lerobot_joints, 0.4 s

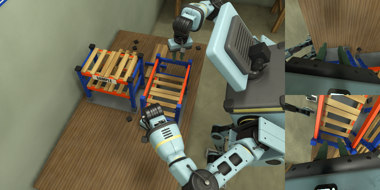R joints 147 28 -87 97 116 -102 -48, 455 -106 352, 2 1 -100, 86 50 2, 30. L joints 145 57 -105 108 106 -93 -60, 476 300 233, 0 1 -100, 94 -35 0, 35. Torso joints 382. Base. Camera 353 724 1198, 20 -54 -82, -95 -30 -4
{"right_j1.pos": 147.1, "right_j2.pos": 28.2, "right_j3.pos": -86.9, "right_j4.pos": 97.3, "right_j5.pos": 116.5, "right_j6.pos": -101.7, "right_j7.pos": -47.6, "right_grip.pos": 27, "left_j1.pos": 145.2, "left_j2.pos": 57.0, "left_j3.pos": -104.9, "left_j4.pos": 108.4, "left_j5.pos": 105.6, "left_j6.pos": -93.0, "left_j7.pos": -60.4, "left_grip.pos": 31, "t1.pos": 382.4, "forward.pos": 0.0, "left.pos": 0.0, "turn_left.pos": 0.0}

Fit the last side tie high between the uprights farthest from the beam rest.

{"right_j1.pos": 139.7, "right_j2.pos": 39.9, "right_j3.pos": -87.7, "right_j4.pos": 97.1, "right_j5.pos": 107.4, "right_j6.pos": -102.8, "right_j7.pos": -82.8, "right_grip.pos": 27, "left_j1.pos": 145.2, "left_j2.pos": 57.0, "left_j3.pos": -104.9, "left_j4.pos": 108.4, "left_j5.pos": 105.5, "left_j6.pos": -92.9, "left_j7.pos": -60.5, "left_grip.pos": 31, "t1.pos": 382.6, "forward.pos": 0.1, "left.pos": 0.0, "turn_left.pos": 0.0}
